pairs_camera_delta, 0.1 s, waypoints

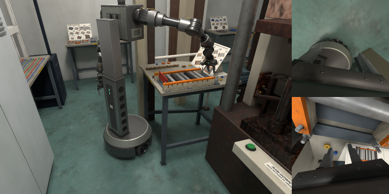R 592 -236 1658, 34 70 63, -66 -30 69, 44. L -504 -54 2177, 2 88 48, 57 -40 72, 110. Base. Camera 1549, -2 -88 -48

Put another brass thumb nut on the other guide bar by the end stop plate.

R: position x=+87 y=+24 z=-10 rotation rx=+5.9 ry=+14.6 rz=+4.8 | L: position x=+0 y=+0 z=+0 rotation rx=+0.0 ry=+0.6 rz=+0.3 | base forward=+0 left=+0 turn_left=+0.0
